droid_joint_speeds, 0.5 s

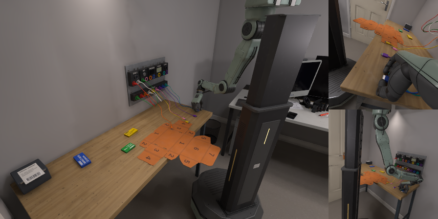R joints -2 15 68 29 -110 -108, 433 89 0, -21 -11 -97, -46 89 0, 13, tips 23 34 129, 23 79 131, 8 52 90, -13 49 80. Torso joints 784. Base. Camera -739 787 689, 85 -26 -45, -30 -95 0

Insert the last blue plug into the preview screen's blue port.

[-0.04, 0.14, -0.26, 0.00, 0.12, -0.02, 0.89, 0.000, 0.000, 0.000, 0.000, 0.000, 0.000, 0.000, 0.000, 0.000, 0.000, 0.000, 0.000, 0.000, 0.000, 0.000, 0.000]
